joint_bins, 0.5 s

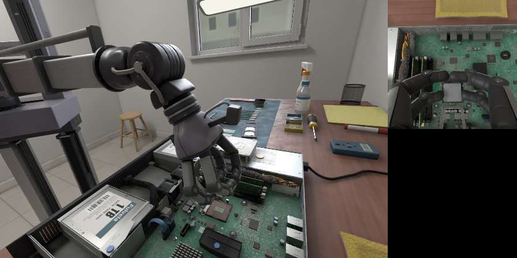R joints -47 160 160 -1 -62 93, 671 670 826, 33 33 -89, 71 -70 0, 0, tips 19 -12 128, 18 4 126, -18 22 130, -18 -22 131. Torso joints 714. Camera 894 562 1048, -90 23 -37, 28 96 -9

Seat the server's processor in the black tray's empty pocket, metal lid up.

128 130 130 128 124 128 0 128 128 128 128 128 128 128 128 128 128 128 128 152
